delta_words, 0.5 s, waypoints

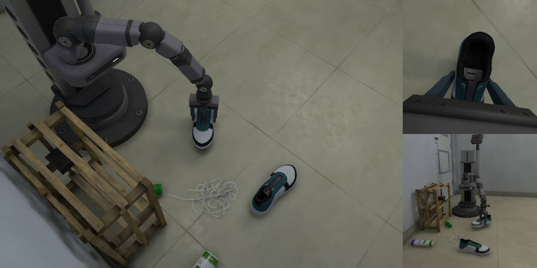R 3 1348 852, -1 100 0, 99 1 -10, 91. Camera 1409, -1 87 49, 100 1 0

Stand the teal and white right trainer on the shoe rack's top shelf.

R left 45 up 180 near 41 ccw 1 close 10
